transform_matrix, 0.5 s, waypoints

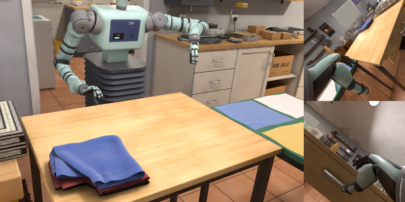R 404 -270 769, 82 17 -54, 55 0 84, 58, tips 12 4 104, 18 75 106, 3 75 105. L 473 233 942, 18 -10 -98, -86 46 -21, 71, tips 13 3 105, 18 -82 106, 3 -81 105. Base. Camera 1656 -754 1311, -79 50 -37, 51 86 6
right matrix: -0.147 0.548 0.823 0.404 0.985 0.003 0.174 -0.270 0.093 0.836 -0.540 0.769; gripper: 0.058; thumb: 0.012 0.004 0.104; index: 0.018 0.075 0.106; middle: 0.003 0.075 0.105
left matrix: -0.467 -0.865 0.183 0.473 -0.884 0.456 -0.104 0.233 0.006 -0.211 -0.978 0.942; gripper: 0.071; thumb: 0.013 0.003 0.105; index: 0.018 -0.082 0.106; middle: 0.003 -0.081 0.105
base: 0.000 0.000 0.000

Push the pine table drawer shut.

right matrix: -0.161 0.552 0.818 0.375 0.981 -0.001 0.194 -0.281 0.108 0.834 -0.541 0.787; gripper: 0.075; thumb: 0.012 -0.007 0.104; index: 0.018 0.086 0.106; middle: 0.003 0.085 0.105
left matrix: -0.468 -0.865 0.183 0.454 -0.884 0.456 -0.103 0.233 0.005 -0.210 -0.978 0.942; gripper: 0.080; thumb: 0.013 0.010 0.103; index: 0.018 -0.089 0.104; middle: 0.003 -0.089 0.105
